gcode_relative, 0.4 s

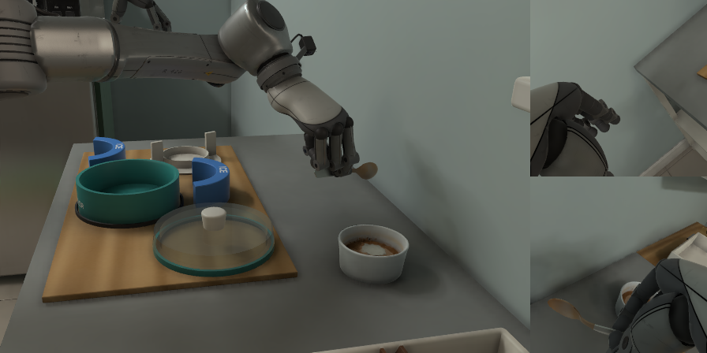R 875 -189 845, 22 7 -97, 48 -88 4, 0, tips 19 45 121, 20 58 122, 7 48 68, -11 46 60. L 541 389 956, 0 0 -100, -100 0 0, 104, tips 9 10 133, 25 -112 135, 6 -113 135, -11 -113 131. Base. Camera 696 -894 1118, 11 93 -36, 99 -11 2

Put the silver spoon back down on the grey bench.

T1 G91 G1 X7.7 Y-23.0 Z8.5 A-8.7 B4.2 C12.6 S0.0
T1 M100 (thumb) -1.0 0.8 -0.3
